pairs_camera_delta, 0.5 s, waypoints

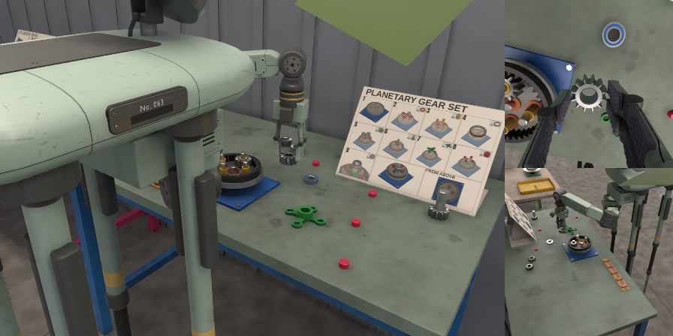R 102 -48 1181, -1 90 44, 92 17 -34, 48. Base. Camera 600, 1 -90 -44

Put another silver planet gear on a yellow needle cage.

position x=-114 y=-22 z=-21 rotation rx=-0.4 ry=-0.6 rz=+0.2 grip=-12 | base forward=+0 left=+0 turn_left=+0.0
